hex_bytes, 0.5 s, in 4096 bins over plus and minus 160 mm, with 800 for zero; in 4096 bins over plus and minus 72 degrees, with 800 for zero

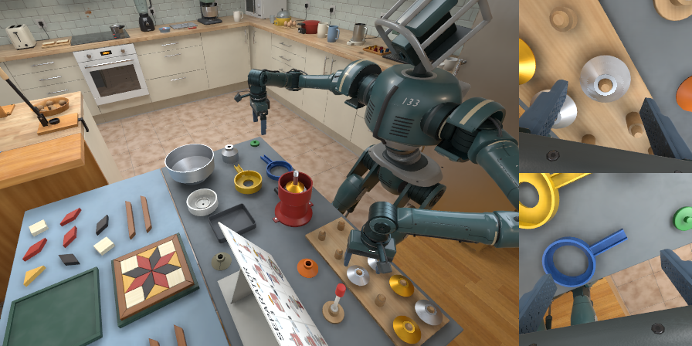R -21 567 1013, -1 100 0, -29 0 96, 110. L 272 693 407, -1 100 0, -96 -1 28, 77. Base. Camera 779, -2 64 77, 100 4 0

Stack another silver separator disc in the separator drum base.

8008008008008008000007F58018EB8008008004CF800800800
